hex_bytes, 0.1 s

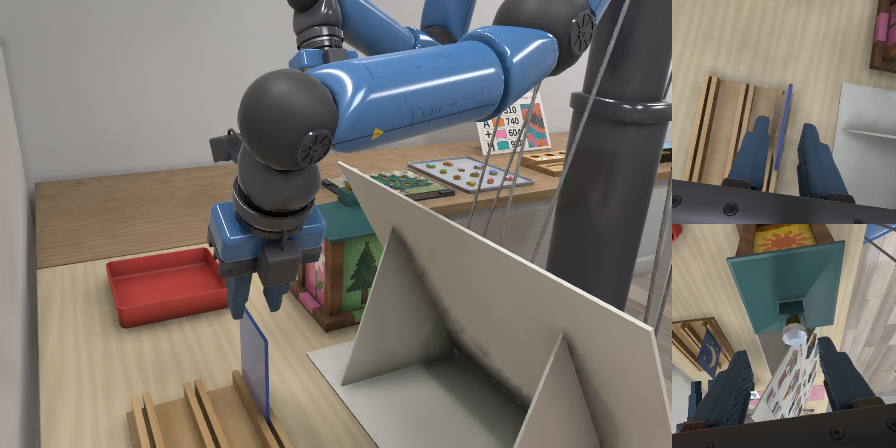R 6 178 820, 20 89 -41, 87 3 48, 60. L -77 283 517, -19 90 39, 90 0 44, 28. Base. Camera 442, 1 36 93, 100 -3 0

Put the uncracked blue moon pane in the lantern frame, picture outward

8008008008008008005C97E18078817F8805802C00800800800
